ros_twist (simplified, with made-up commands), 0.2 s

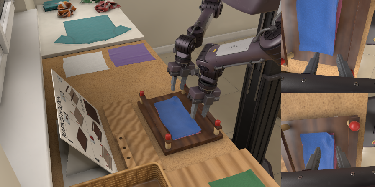R 319 -51 106, 16 1 -99, -99 -1 -16, 35. L 319 149 104, 16 -2 -99, -99 0 -16, 40. Base. Camera 760 884 814, -22 -78 -58, -95 31 -5

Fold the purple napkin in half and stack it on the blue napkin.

right_twist: {linear: {x: 0.070, y: -0.005, z: 0.069}, angular: {x: 0.00, y: 0.50, z: 0.00}}
right_gripper: {position: 0.047}
left_twist: {linear: {x: 0.064, y: 0.005, z: 0.084}, angular: {x: 0.01, y: 0.52, z: 0.04}}
left_gripper: {position: 0.047}
cmd_vel: {linear: {x: 0.000, y: 0.000}, angular: {z: 0.00}}
